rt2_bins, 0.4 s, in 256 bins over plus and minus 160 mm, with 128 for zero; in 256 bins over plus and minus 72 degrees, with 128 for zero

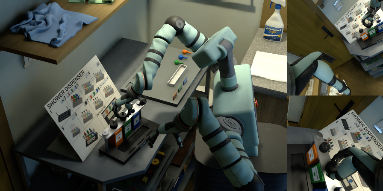R 528 41 131, -1 0 -100, 100 9 -1, 28, tips 12 19 104, 20 59 105, 5 61 105. L 301 384 315, 0 0 -100, -100 0 0, 81, tips 13 10 103, 18 -89 104, 3 -90 105. Base. Camera 203 1410 1329, 13 -78 -61, -99 -15 -2

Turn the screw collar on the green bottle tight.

0 128 128 128 128 127 103 148 128 123 128 128 132 128 128 131 128 128 128 128 128 128 128 0 128 128 128 128 128 128 128 128 128 128 128 128
